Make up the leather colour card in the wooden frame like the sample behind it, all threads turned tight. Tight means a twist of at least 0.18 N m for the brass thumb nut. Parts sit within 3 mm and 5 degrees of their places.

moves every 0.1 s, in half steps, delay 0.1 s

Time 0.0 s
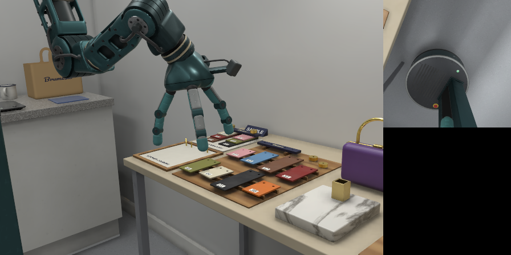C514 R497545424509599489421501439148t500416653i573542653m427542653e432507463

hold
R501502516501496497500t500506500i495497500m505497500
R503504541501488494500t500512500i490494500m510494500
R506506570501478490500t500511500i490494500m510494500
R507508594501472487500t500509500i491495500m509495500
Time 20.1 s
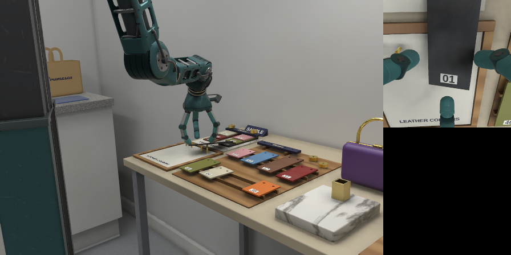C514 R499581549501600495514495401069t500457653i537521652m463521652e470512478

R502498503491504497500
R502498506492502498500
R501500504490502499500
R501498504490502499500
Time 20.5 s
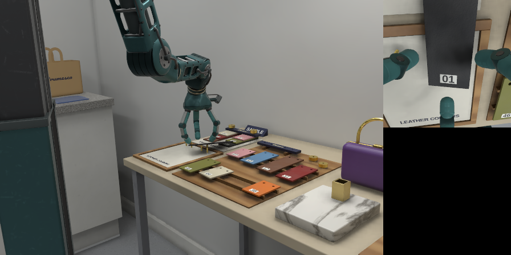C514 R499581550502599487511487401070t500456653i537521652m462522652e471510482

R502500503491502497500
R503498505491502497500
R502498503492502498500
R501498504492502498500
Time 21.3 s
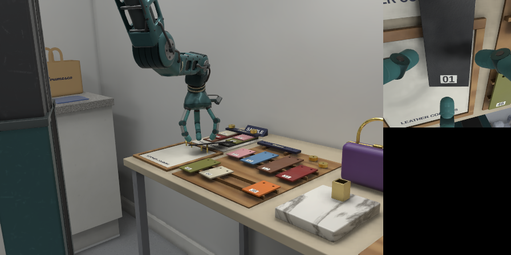C514 R500581551504596473508473404070t500456653i537521652m462522652e473506491

hold
hold
hold
R499510496
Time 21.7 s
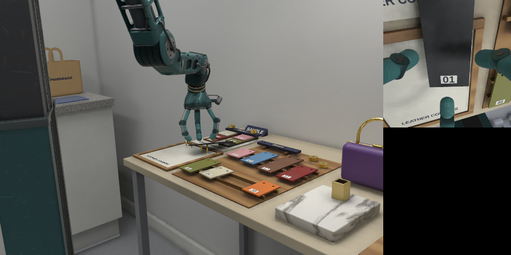C514 R500581551504596472507472404070t500456653i537521652m462522652e473505492

R500520493502498499500
R502524492
R502522492501498502500
R499512496501498502500
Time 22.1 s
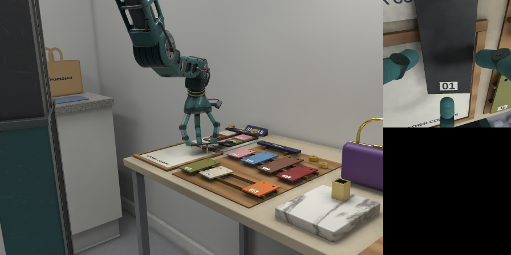C514 R500585550505596473508472404070t500456653i537521652m462522652e473506491

hold
R501500502
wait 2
Rt500503500i498499500m502499500
Rt500506500i496498500m507496500
Rm505497500
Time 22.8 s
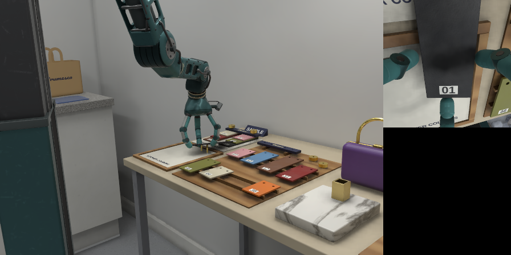C514 R500586550504596473508473404069t500457653i537521652m463522652e474506491

Rt500506500i496498500m504498500
Rt500503499m502499499
Rt500506498i492496498m507496498
Rt500507498i490495498m509495498
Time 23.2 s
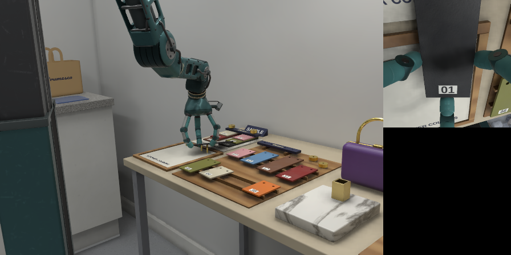C514 R500586550504596473508473404062t500461653i535520653m466520653e474506491

hold
Rm507496498
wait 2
R499486498506500501500
R494474494513500501500
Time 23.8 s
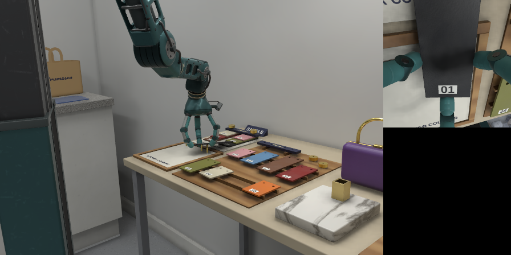C514 R500586550504596473508473404060t500462652i534520653m468519652e474506491

R475476473519498504500
R452486453525496505500
R433496436525494505500
R430502434524492503500
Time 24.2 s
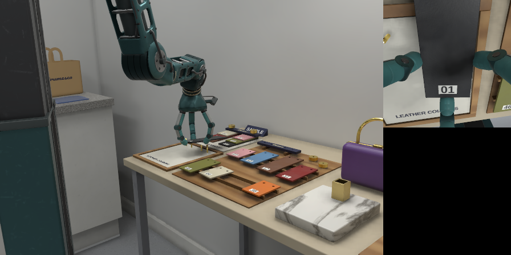C514 R494581544502599489511488401060t500462652i534520653m468519652e468512477

R440506446517494503500
R458508463511496502500
R479506483
hold
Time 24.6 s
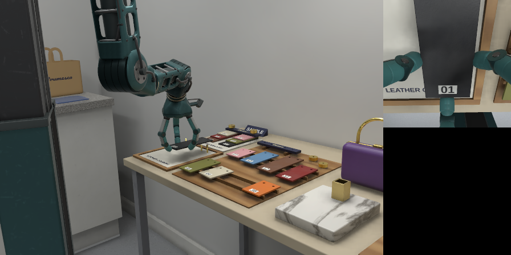C514 R483582534501600500515500401060t500462652i534520653m468519652e459516458

R500500500
hold
hold
R502506499
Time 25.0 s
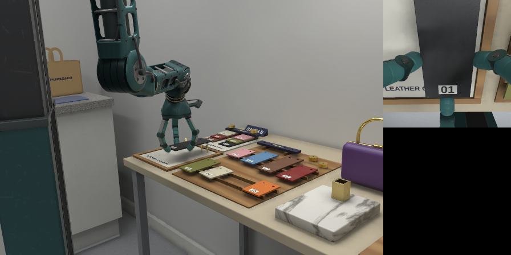C514 R482582534500600500515500401060t500462652i534520653m468519652e458516457

R503512501502500499500
R503514501
R500512500
R500510500
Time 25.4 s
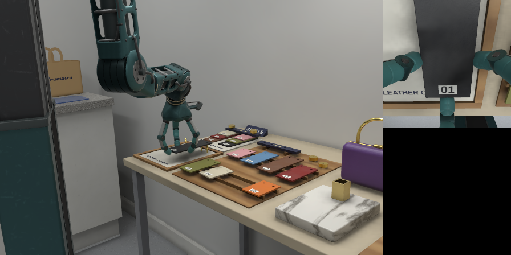C514 R483585534501600501515500401060t500462652i534520653m468519652e458516457

R500508500
R500506500i492494497m507497498
hold
R500500500
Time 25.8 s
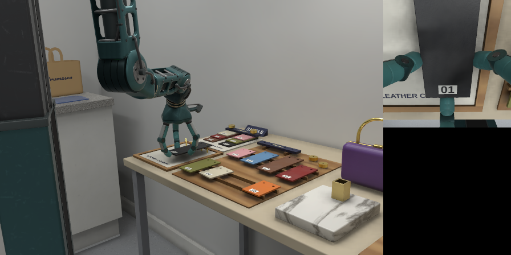C514 R483586534501600501515500401060t500462652i534520652m468519652e458516457

hold
Ri492494498m507497499
R500508500
R500516500498500504500i492494498m507497499
R501518502494500506500i492494498m507497498
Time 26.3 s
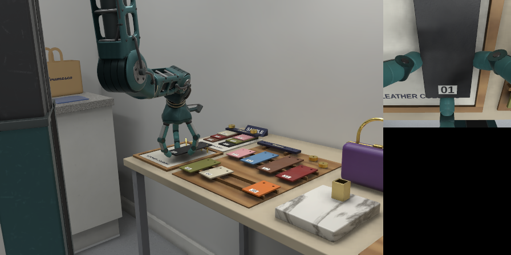C514 R483587534501600501515500401060t500462652i534520652m467519652e458516457

R504516502493500507500t500505499i494495499m505498499
R503510501496500505500t500502500i498498500m502499500
Rt500499500i501500500m499500500
Rt500498500m499501500
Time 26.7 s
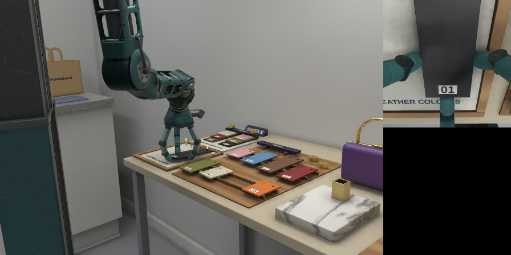C514 R483590534496600497515498401061t500461653i534520652m467519652e460516461

Rt500498500i502501500m498501500
Rt500498500i502501500m498501500
hold
Ri502501500
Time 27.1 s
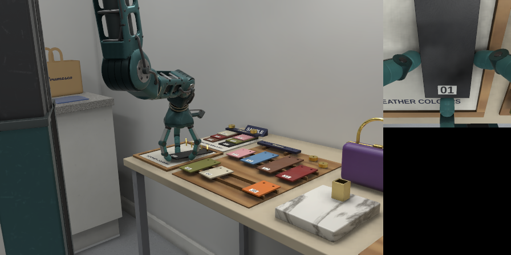C514 R483590534497600497515498401065t500459653i536521652m465520652e460516460

Rt500498500
Ri502501500
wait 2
R500474500
R501450497502500499500t500499500i502501500m499501500
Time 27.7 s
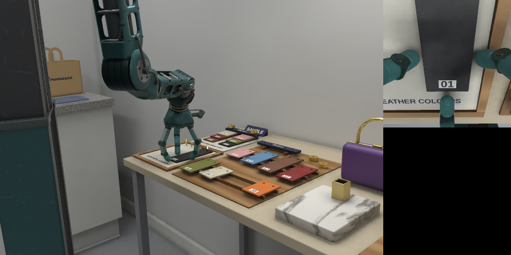C514 R483590534497600497515498401068t500457653i537522652m464521652e460516460

R507444478511500495500i500500501m498501500
R514454452521500488500i499500500
R523466430528500484500
R530480415525500483500
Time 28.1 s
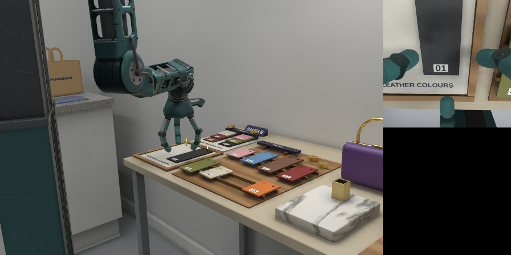C514 R484580530500600505515505401070t500456653i538522652m463521652e456516452

R533498408511500491500
R533510413496500498500
R529516432488500503500
R521516452486500504500
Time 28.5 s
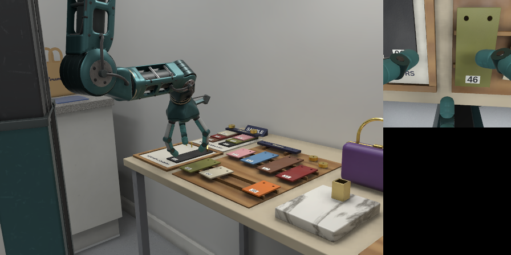C514 R491578512507599515516513402070t500456653i537522652m463521652e444514440

R512510475
hold
hold
hold
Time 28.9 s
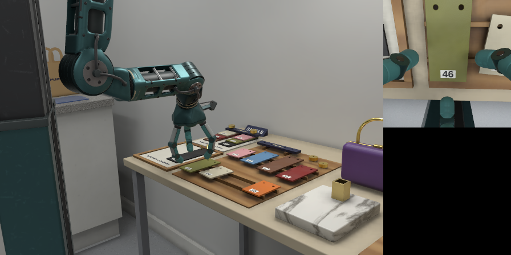C514 R494580505505599509515508402070t500456653i537522652m463521652e442514442

R501510502492500503500
R503522505488500508500
R504530507488500508500
R503532505492500506500
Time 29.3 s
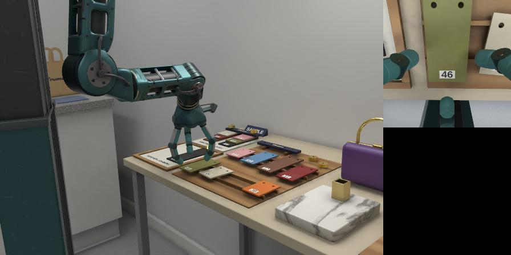C514 R494582506503600504515504401070t500456653i537522652m463521652e445515444

R501530502495500503500
R499526498
R499516498
hold
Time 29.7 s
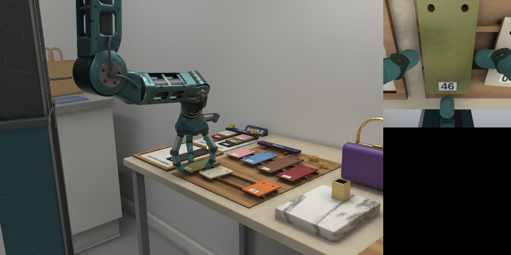C514 R494589506500600500515500401070t500456653i537522652m463521652e448515446

hold
hold
Rt500506500i496497500m504498500
R500500500t500510500i491495500
Rt500505500i496498500m504498500
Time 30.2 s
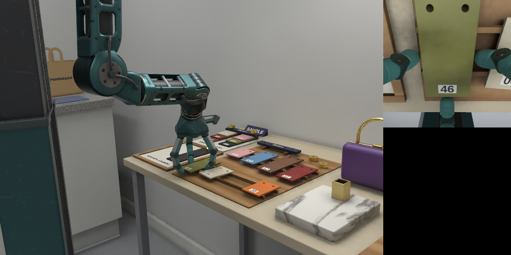C514 R494590506500600500515500401068t500458653i537521652m463521652e448515446

Rt500499500i501501500m504497500
Rt500504499i496498499m504498499
Rt500509498i491495498m507496498
Ri489494498
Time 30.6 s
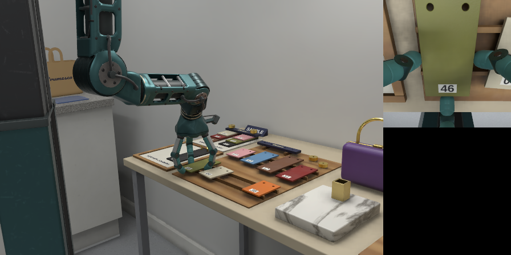C514 R494590506500600500515500401061t500461653i535520652m467519652e448515446

Rt500508498
hold
Ri491494498
Ri491494498m506497499
R500490500
R500472500
R498458516
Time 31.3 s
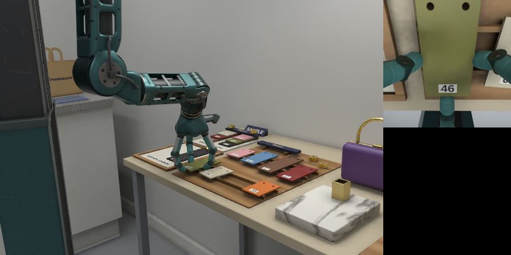C514 R494588506500600500515500401060t500462653i534520652m468518652e448515446

R493452543i491493497
R489460574i491493497
R487478595i491493497
R486496605i492493498
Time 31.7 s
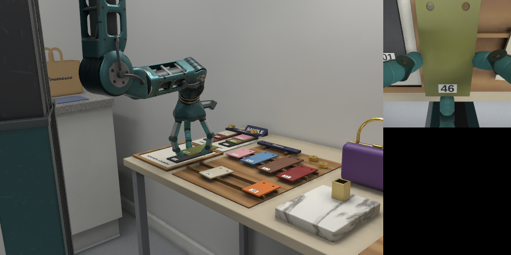C514 R492580517500600500515500401059t500462653i534520652m468518652e452516448

R487510603i492493498
R487516585i492493498
R489514563i492493498
R494508538i492493498
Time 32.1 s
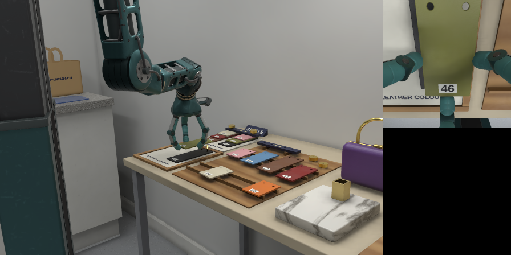C514 R490582536500600500515500401060t500462653i534520652m468518652e461516460

Ri492493498m506497499
Ri492493498m505498499
Ri492493498m505498499
Ri492492498m505498499
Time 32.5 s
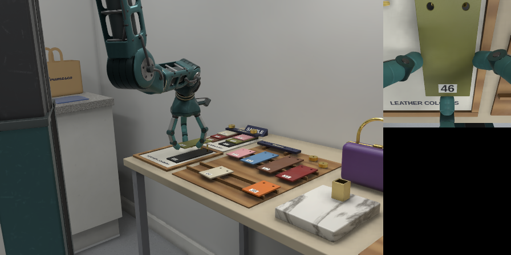C514 R489582540500600500515500401060t500462653i534520652m468519652e462515464

R500504500i492492498
R501510502i492492498
R503512501i492492498
R502510499500498500500i492492498m505498499
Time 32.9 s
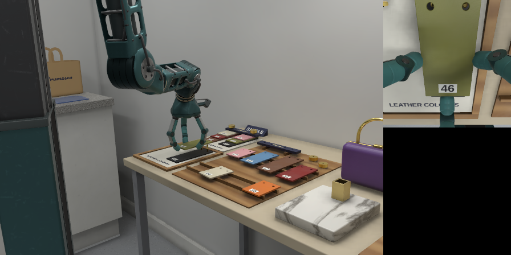C514 R489584540500600500515500401060t500462653i534520652m468519652e462515464

R500508500i492492498m505498499
R500510500i492492498m505498499
R500508500i492492498m505498499
Ri492492497m505498499
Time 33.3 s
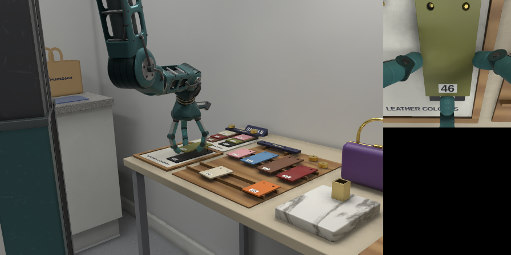C514 R489586540500600500516500401060t500462653i534520652m468519652e463515465

Ri492492497m505498499
Ri492492498m504498499
Ri493492498m504499499
R500504500i493492498m504499499
R500512500498500501500i492492498m505499499
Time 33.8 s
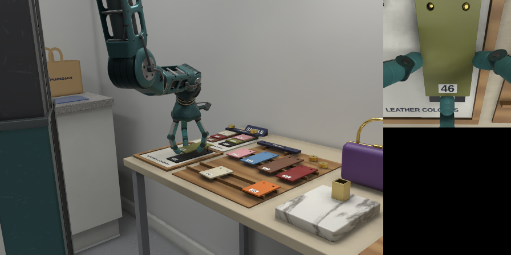C514 R490586540500600500516500401060t500462653i534520652m468519652e463515465

R501518502496500505500i492492498m505499499
R503518501494500506500i492492498m505499499
R503512501494500506500t500504499i496496499m502499499
Rt500499500i499500500m500500501
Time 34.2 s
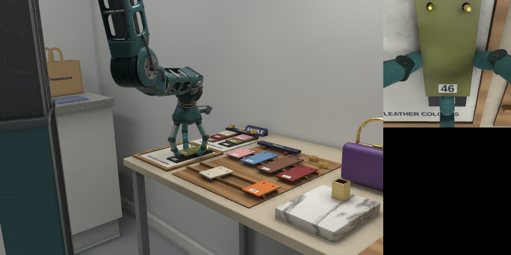C514 R490589540497600498516498401060t500462653i534520652m468519652e464515467

R500500500i501500500m499500500
Rt500499500i501501500m499501500
Rt500498500i502501500m498501500
Rm498501500
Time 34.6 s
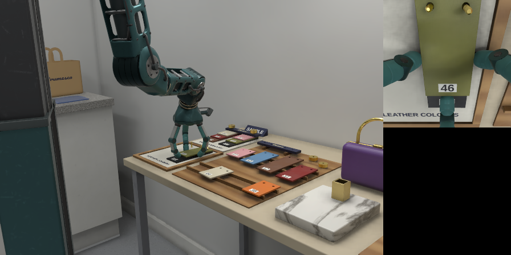C514 R490590540496600496516497401063t500460653i536521653m467519653e465515468

hold
Ri499500500
hold
hold
R500476500
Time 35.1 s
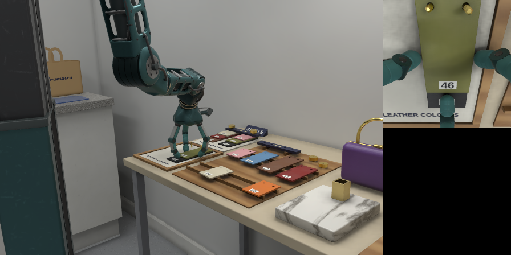C514 R490590540496600496516497401066t500459653i536521652m465520653e465515468

R503452498502500499500t500498500i501501500m498501500
R519442485511502491500
R536450471519502482500m498501500
R548460461523500477500
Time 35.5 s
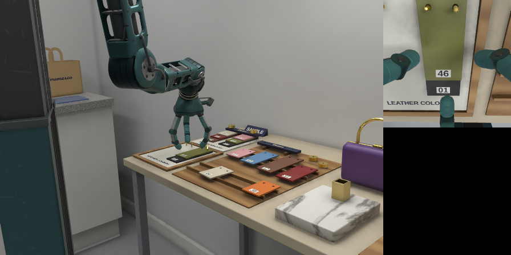C514 R492581538500600501515501401068t500457653i537521652m464521652e463515464

R553468457527500475500
R558474457527500472500
R561476455527500472500
R570480451523500473500
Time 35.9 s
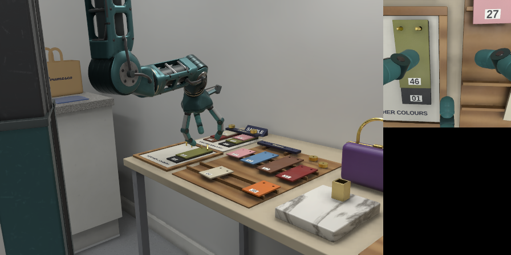C514 R504574530519596521517517403069t500457653i537521652m463521652e455516452

R579486442521502474500
R587494440513502477500
R589502438507502481500
R592510439497502485500
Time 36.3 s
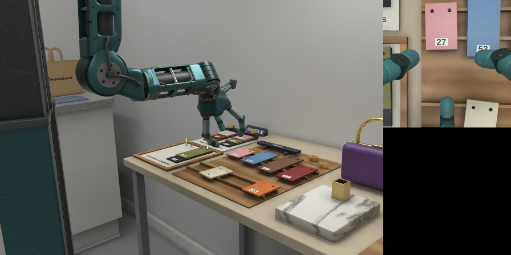C514 R521571518534588533520527406069t500457653i537521652m463521652e449516448

R590516440492504488500
R586522445488504493500
R578524448486504497500
R562520459486504497500
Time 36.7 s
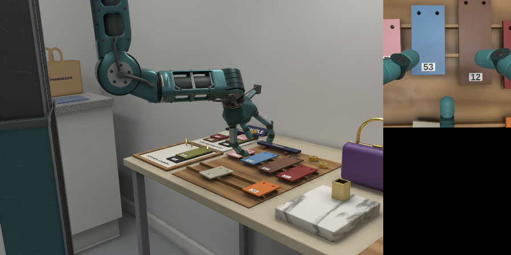C514 R540575506541587528520521404069t500457653i537521652m463521652e456516453

R543514471489502498500
R522506486
hold
hold
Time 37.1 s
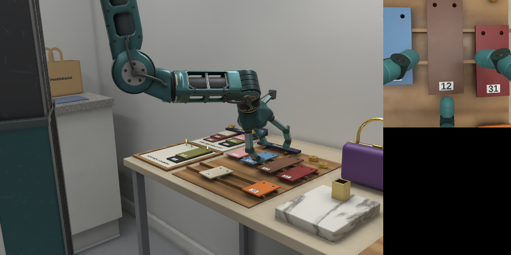C514 R548577500542588522519515403069t500457653i537521652m463521652e464516455

hold
R499508498497500509500
R501516497495500518500
R502524496492500524500
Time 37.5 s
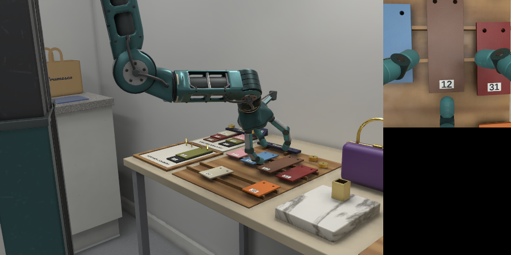C514 R547578500538590521518514403069t500457653i537521652m463521652e465516455

R501528494492500527500
R501526497492500524500
R501524497493500522500
R504524502494500516500
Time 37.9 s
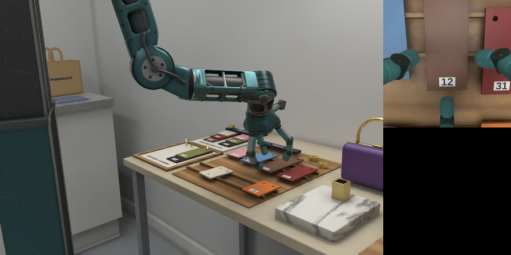C514 R547584499522596515516512402069t500457653i537521652m463521652e474514458

R509522506493500512500
R511514509492500510500
R514506510493500507500
R512504511493500507500
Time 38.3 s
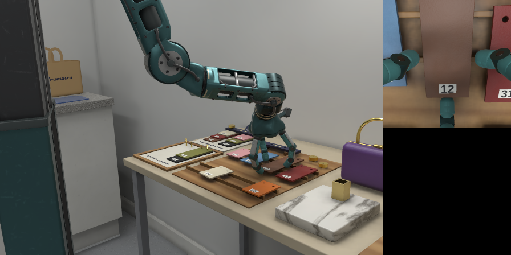C514 R549588500513599510515508401069t500457653i537521652m463521652e482512460

R511506509492500510500
R509506506492500513500
R507504507491500511500
R506504506491500511500
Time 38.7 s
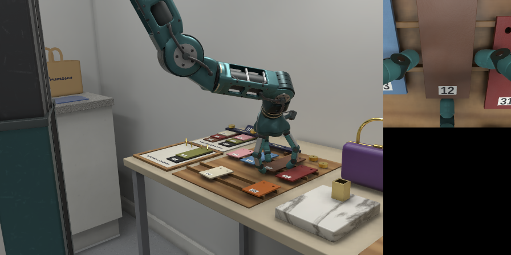C514 R551589501506600505514504401069t500457653i537521652m463521652e490509463

R505504504492500510500
R504502502
hold
hold
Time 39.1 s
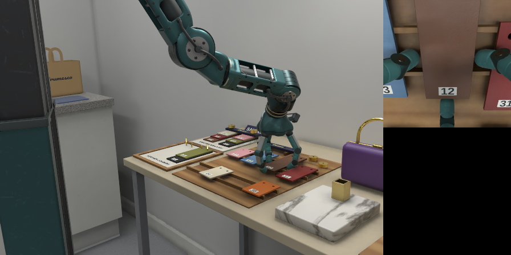C514 R552590502500600500514500401069t500457653i537521652m463521652e496506466

hold
Rt500505500i496498500m504497500
hold
Rt500506500i496497500m504497500
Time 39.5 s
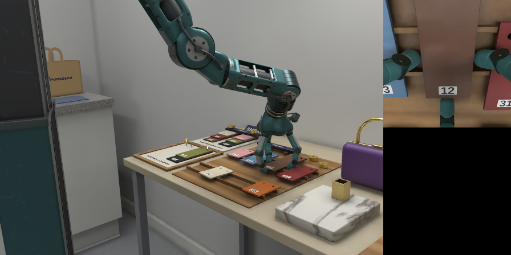C514 R552590502500600500514500401065t500459653i536521653m464521653e496506466

Rt500502500i498499500m502499500
Rt500505498i494496498m506497498
Rt500507498i490495498m509495498
hold
Ri491495498
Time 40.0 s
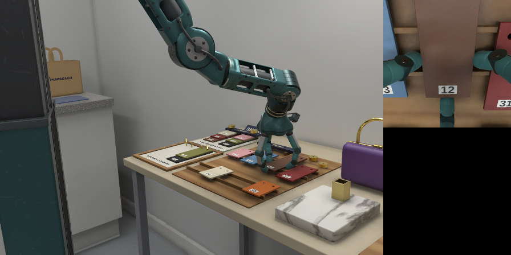C514 R552590502500600500514500401061t500461652i534520652m467519652e496506466

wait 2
R500480500
R494462502
R472456516
R443462533
